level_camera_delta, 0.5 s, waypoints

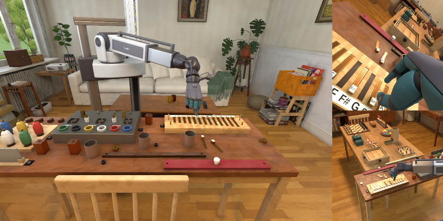R 151 345 707, 1 100 0, 1 0 -100, 8, tips 15 28 122, 15 66 123, 6 36 87, -9 32 79, -18 32 70. Base. Camera 426, 1 44 90, 100 -2 0

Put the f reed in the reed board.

R516511388496500501498t500502500i500499500m500500500r500500499l500500501 B500500500
